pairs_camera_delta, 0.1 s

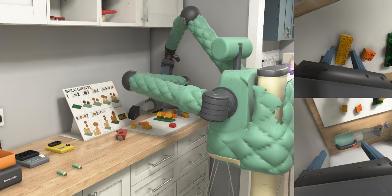R 132 -155 2643, -17 98 12, -52 1 -86, 110. L 243 103 2481, -1 98 18, -88 8 -47, 50. Camera 576, 0 -98 -18

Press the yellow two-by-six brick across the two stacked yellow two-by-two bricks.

R: position x=+0 y=+0 z=+0 rotation rx=+0.1 ry=+0.0 rz=+0.0 | L: position x=+0 y=+3 z=+0 rotation rx=+0.1 ry=+0.0 rz=+0.0
